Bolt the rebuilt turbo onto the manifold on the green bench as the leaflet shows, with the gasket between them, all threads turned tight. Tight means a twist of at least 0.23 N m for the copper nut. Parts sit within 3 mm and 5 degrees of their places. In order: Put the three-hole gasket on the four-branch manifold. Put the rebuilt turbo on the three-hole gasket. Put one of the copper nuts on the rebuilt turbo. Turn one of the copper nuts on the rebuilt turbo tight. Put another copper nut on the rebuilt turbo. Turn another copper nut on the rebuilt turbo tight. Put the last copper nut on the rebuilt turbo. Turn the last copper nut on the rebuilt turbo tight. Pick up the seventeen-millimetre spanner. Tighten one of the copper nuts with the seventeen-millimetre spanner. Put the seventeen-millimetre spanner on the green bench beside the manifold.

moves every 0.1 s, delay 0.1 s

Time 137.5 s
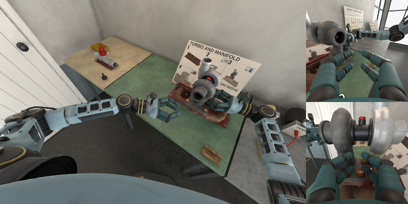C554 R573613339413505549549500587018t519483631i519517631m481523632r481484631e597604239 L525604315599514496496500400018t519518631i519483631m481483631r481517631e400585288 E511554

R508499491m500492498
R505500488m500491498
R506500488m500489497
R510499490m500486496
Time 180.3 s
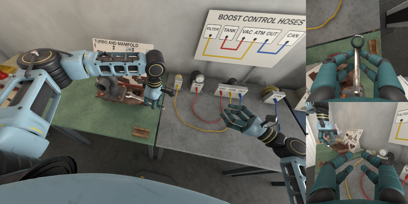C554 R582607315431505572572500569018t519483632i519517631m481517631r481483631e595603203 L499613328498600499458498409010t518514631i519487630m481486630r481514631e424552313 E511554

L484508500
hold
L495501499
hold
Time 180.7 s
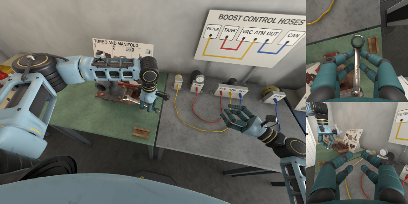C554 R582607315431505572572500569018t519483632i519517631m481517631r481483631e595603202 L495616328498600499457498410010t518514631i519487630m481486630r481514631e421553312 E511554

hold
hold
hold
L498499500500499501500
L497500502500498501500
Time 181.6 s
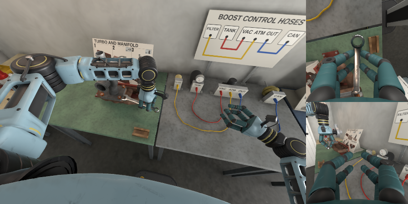C554 R582607315431505572572500569018t519483632i519517631m481517631r481483631e595603202 L493617330498600498461497408010t518514631i519487630m481486630r481514631e420553312 E511554

L491500502500499500500
L493500500
hold
hold
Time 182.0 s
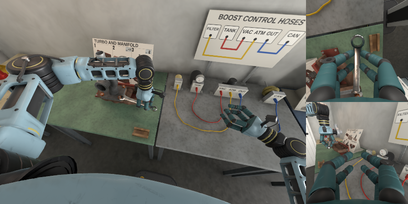C554 R582607315431505572572500569018t519483632i519517631m481517631r481483631e595603202 L490617331498600498462497407010t518514631i519487630m481486630r481514631e418553311 E511554

hold
L498499499
L497499499e499495500
L494499499
L491499498500501500500
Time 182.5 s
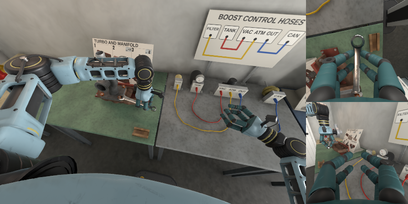C554 R582607315431505572572500569018t519483632i519517631m481517631r481483631e595603202 L490617330498600498462497408010t518514631i519487630m481486630r481513631e417552311 E511554

L488499492500506500500t501486494r500475486
L487499485500512500500
L486499479500518500500
L485499477500520500500
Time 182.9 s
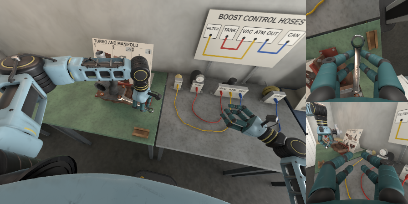C554 R582607315431505572572500569018t519483632i519517631m481517631r481483631e595603202 L486617327498600498452498412010t518514631i519487630m481486631r481513630e413552309 E511554

L484499477500520501500
L484500479500518501500
L484500481500517501500
L484499483499516500500
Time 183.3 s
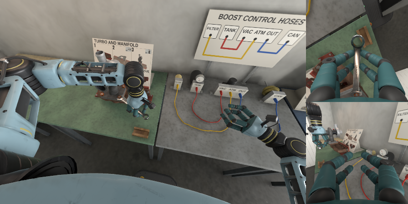C554 R582607315431505572572500569018t519483632i519517631m481517631r481483631e595603202 L481617320498600499434498425010t518514631i519487630m481486631r481513630e408552306 E511554

L483499484499517500500
L483499485499516500500
L483499486500516501500
L483499488500514501500
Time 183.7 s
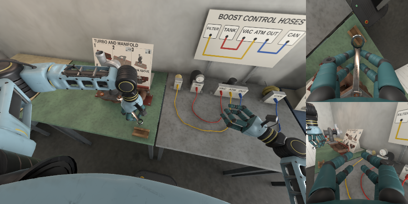C554 R582607315431505572572500569018t519483632i519517631m481517631r481483631e595603202 L476617316498600499421497439010t518514631i519487630m481486631r481513630e403552303 E511554

L486499490500511500500
L490500493500508500500
L494500496
hold
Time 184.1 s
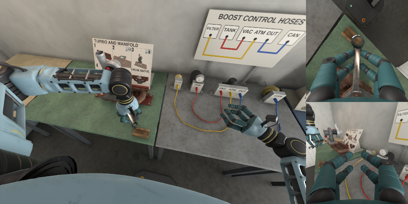C554 R582607315431505572572500569018t519483632i519517631m481517631r481483631e595603202 L473617313498600499414498448010t518514631i519487630m481486631r481513630e399552301 E511554

L498499498
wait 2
L496499498500501500500
L494499496500504500500
L489499494500508500500
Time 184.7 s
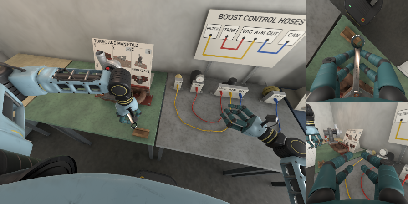C554 R582607315431505572572500569018t519483632i519517631m481517631r481483631e595603202 L472617313497600499414497450010t518514631i519487630m481486631r481513630e399552300 E511554

L485499492500511500500
L482499491500514500500
L481500491500515500500
L483500493500512501500i500521490
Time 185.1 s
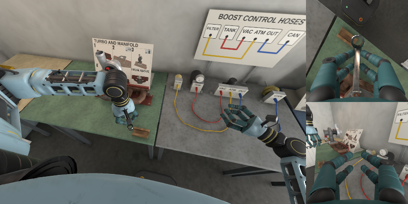C554 R582607315431505572572500569018t519483632i519517631m481517631r481483631e595603202 L468617311498600499408498462010t518514631i519487630m481486631r481513630e394552296 E511554

L487500495500509501500
hold
L495499498
hold
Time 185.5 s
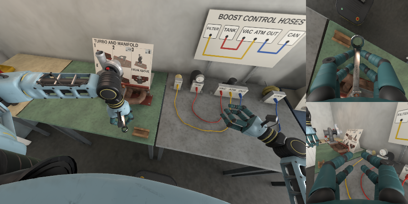C554 R582607315431505572572500569018t519483632i519517631m481517631r481483631e595603202 L465617310497600499404497471010t518514631i519487630m481486631r481513630e392552294 E511554

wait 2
L499500499
L500500499500498500500
L503500500500497500500e504496505
L505499500500496500500
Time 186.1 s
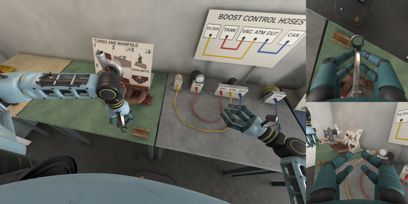C554 R582607315431505572572500569018t519483632i519517631m481517631r481483631e595603202 L465617310497600499404497471010t518514631i519487630m481486631r481513630e392551294 E511554

L507499498501496500500
L507499494
L510498488
L512496482
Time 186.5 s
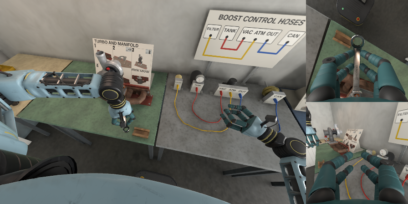C554 R582607315431505572572500569018t519483632i519517631m481517631r481483631e595603202 L467617309497600499405497468010t518514631i519487630m481486631r481513630e395551296 E511554

L514491478
L514483477500499500500
L510466482500497500500
L504451489500496499500
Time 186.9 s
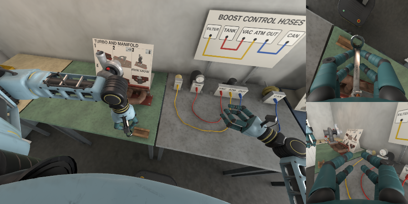C554 R582607315431505572572500569018t519483632i519517631m481517631r481483631e595603203 L472614303497600500406497467010t518514631i519487630m481486631r481513630e398550299 E511554

L496439497501494499500
L489434502502492499500
L482432507503490498500e483476481
L477434509505488497500e481478476
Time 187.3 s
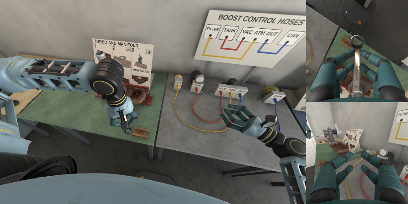C554 R582607315431505572572500569018t519483632i519517631m481517631r481483631e595604203 L471595302498600501408499460010t518514631i519487630m481486631r481513630e394543296 E511554

L469437513508486496500
L463442515510483496500
L454450519513481496500
L448459522514479497500
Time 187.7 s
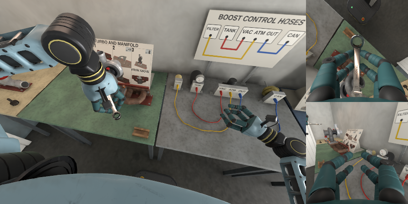C554 R582607315431505572572500569018t519483632i519517631m481517631r481483631e595603203 L461575306502599510416507446010t518513631i519487631m481486631r481513630e386539285 E511554

L442472525514477498500
L439485526512475500500
L438500527507475501500
L439513528502476501500
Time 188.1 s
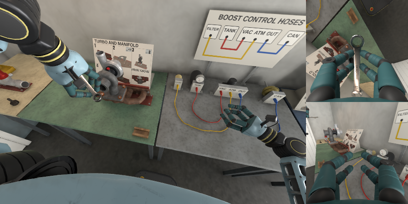C554 R582607315431505572572500569018t519483632i519517631m481517631r481483631e595603203 L443566315501597524432519429010t518513631i519487631m481486631r481513630e378544271 E511554

L441526527496477500500
L445536525493479498500
L451546522490480497500
L456552519490482496500
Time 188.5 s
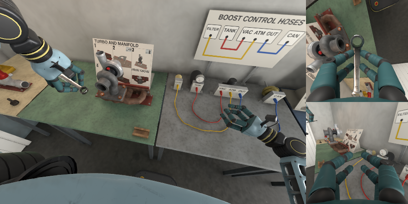C554 R582607315431505572572500569018t519483632i519517631m481517631r481483631e595603203 L425575324497598519452516414010t518513631i519487631m481486631r481513630e376548262 E511554

L461558516490484496500
L466561514491486497500
L471564512492488497500t500486494i501522489m501526485r501476487
L475566510494489498500
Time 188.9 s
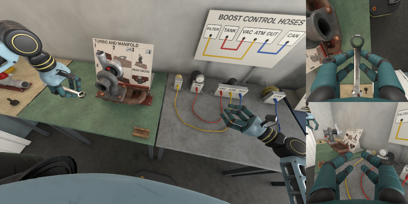C554 R582607315431505572572500569018t519483632i519517631m481517631r481483631e596603203 L413594330500600507469506405010t518513631i519487631m481486631r481513630e375549260 E511554

L479568508496490498500
L483569506497491498500
L486570504498493499500
L489570502499494499500
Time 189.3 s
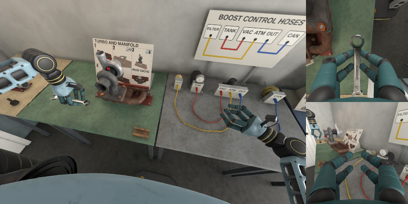C554 R582607315431505572572500569018t519483632i519517631m481517631r481483631e596603203 L407616333502600501480501402010t518513631i519487631m481487630r481514630e376550263 E511554

L491569501500495500500
L494565500500495500500
L496553499
L497538498
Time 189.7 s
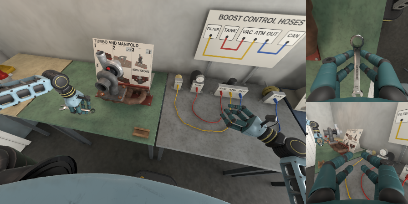C554 R582607315431505572572500569018t519483632i519517631m481517631r481483631e596603203 L404638334503600499485500401010t518513631i519487631m481487630r481514630e378553269 E511554

L498521498501498501500
hold
hold
L500500499
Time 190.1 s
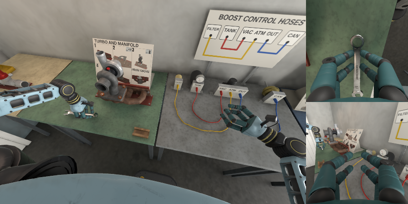C554 R582607315431505572572500569018t519483632i519517631m481517631r481483631e595603203 L403646333503600499488500401010t518513631i519487631m481487630r481514630e379554270 E511554

hold
hold
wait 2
L502499500
hold
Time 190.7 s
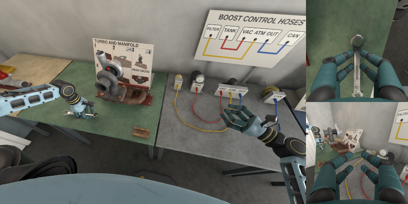C554 R582607315431505572572500569018t519483632i519517631m481517631r481483631e595603203 L403646334503600500488500401010t518513631i519487631m481487630r481514630e379554271 E511554

hold
hold
hold
L501501499500501500500
L501504499
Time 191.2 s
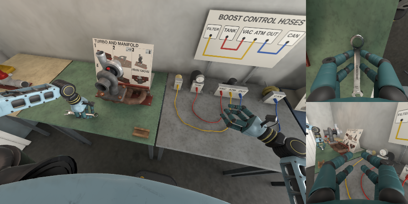C554 R582607315431505572572500569018t519483632i519517631m481517631r481483631e595603203 L404646334503600500487500401010t518513631i519487631m481487630r481514630e379554271 E511554

L501510500
L501515500i501522489m501525486r501475487
L501516500500500500500
L501514500
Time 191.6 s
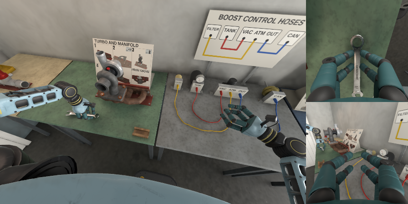C554 R582607315431505572572500569018t519483632i519517631m481517631r481483631e595603203 L404650334503600499487500401010t518513631i519487631m481487630r481514630e380556273 E511554

L500509499
L500505498
hold
hold
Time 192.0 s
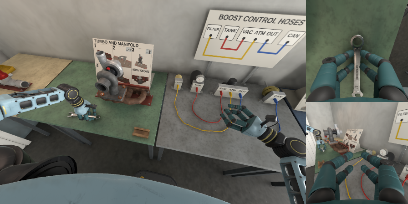C554 R582607315431505572572500569018t519483632i519517631m481517631r481483631e595603203 L404653334504600499487500401010t518513631i519487631m481487630r481514630e380556274 E511554

hold
L500500500t500489496i501517493m501519491r501481491
Lt500496499i500506498m500507498r500493498
Lt500501500i500499500m500499500r500501500
Lt500503500i500497500m500497500r500503500
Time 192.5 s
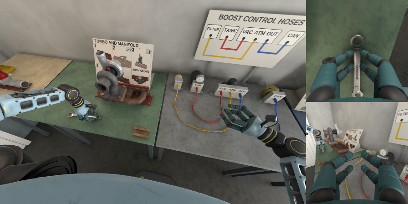C554 R582607315431505572572500569018t519483632i519517631m481517631r481483631e595603203 L404653334503600499487500401013t518514631i519485631m481485631r481515631e380556274 E511554

Lt500505500i500496500m500495500r500505500
Lt500506500i500494500m500494500r500506500
Lt500504500i500496500m500496500r500504500
hold
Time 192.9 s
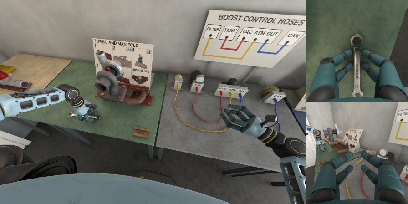C554 R582607315431505572572500569018t519483632i519517631m481517631r481483631e595603203 L404653334503600499487500401024t518521631i519480631m481480631r481520631e380556274 E511554

Li500499500
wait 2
L500497499t500512500i500488500m500488500r500512500
L500494499t500517500i500483500m500483500r500517500
L501487499i500485500
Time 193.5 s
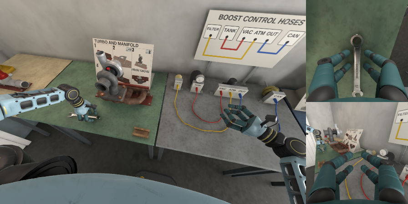C554 R582607315431505572572500569018t519483632i519517631m481517631r481483631e595603203 L404653334503600499487500401044t518531631i519471631m481471631r481530631e380556274 E511554

L501480499
L500470499
L500464498500500499500
L500467499
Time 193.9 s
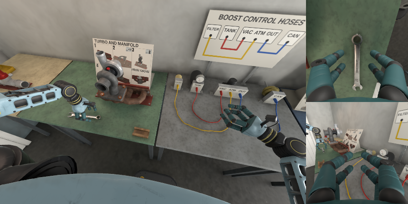C554 R582607315431505572572500569018t519483632i519517631m481517631r481483631e595603203 L404644334503600500487500401059t518538631i519462631m481463631r481537631e378554271 E511554

L500475499
L500486499
hold
hold
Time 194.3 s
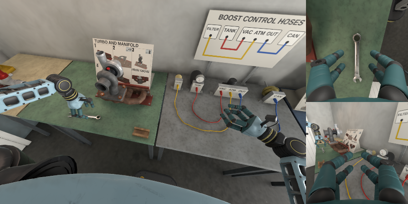C554 R582607315431505572572500569018t519483632i519517631m481517631r481483631e595603203 L404638334504600500487500401059t518538631i519462631m481463631r481538631e378553269 E511554

hold
hold
L500493499
L500485499
L501471499
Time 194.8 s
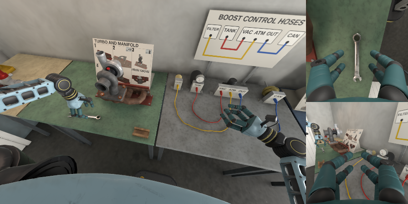C554 R582607315431505572572500569018t519483632i519517631m481517631r481483631e595603203 L404637334504600500487500401059t518538631i519462631m481463631r481538631e378552268 E511554

L501462499
L501462499
L500470499
L500482499
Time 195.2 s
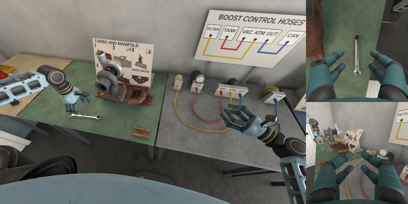C554 R582607315431505572572500569018t519483632i519517631m481517631r481483631e595603203 L404625334504600500487500401059t518538631i519462631m481462631r481538631e376551265 E511554

L500491499
hold
hold
hold
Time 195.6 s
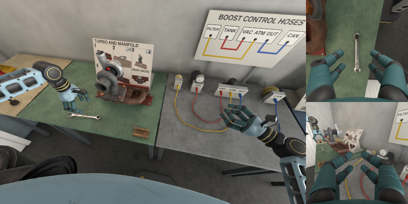C554 R582607315431505572572500569018t519483632i519517631m481517631r481483631e595603203 L404623334504600500487500401059t518538631i519462631m481462631r481538631e376550264 E511554

hold
hold
hold
hold
